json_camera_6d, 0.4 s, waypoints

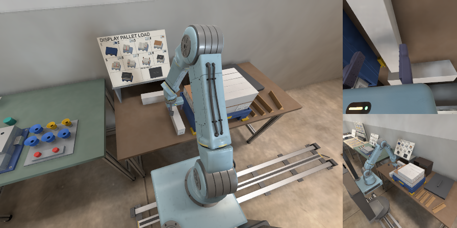R -5 -26 834, 0 60 80, -96 22 -17, 65. Base. Camera 771, 0 -60 -80
{"arm": {"position": [-0.005, -0.026, 0.834], "rotation": [0.278, 0.767, -0.578, -0.961, 0.221, -0.168], "gripper": 0.065}, "base": [0.000, 0.000, 0.000]}

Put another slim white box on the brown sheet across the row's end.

{"arm": {"position": [-0.004, -0.001, 0.869], "rotation": [0.276, 0.769, -0.576, -0.961, 0.220, -0.166], "gripper": 0.065}, "base": [0.000, 0.000, 0.000]}
